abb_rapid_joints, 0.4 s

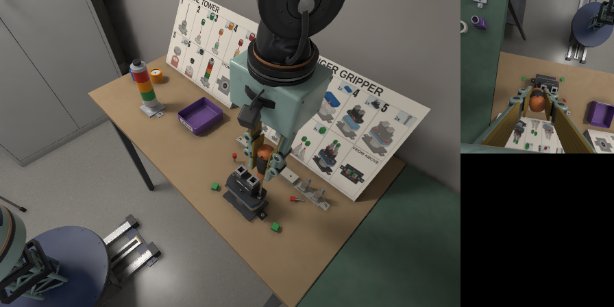R joints 40 41 88 1 51 136, 683 -546 241, 1 1 -100, -5 100 1, 31. Torso joints 152. Base. Camera 429 -722 687, 40 44 -80, 73 -69 -1
MoveAbsJ [40.2,40.9,88.3,1.1,51.0,136.2], vmax, fine, tool0;
g_MoveTo 31.1;
Set_torso [151.7];
Set_base [0.0,0.0,0.0];

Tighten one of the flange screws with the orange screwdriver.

MoveAbsJ [40.2,40.9,88.6,1.5,50.5,161.7], vmax, fine, tool0;
g_MoveTo 0.0;
Set_base [-0.1,0.0,0.0];
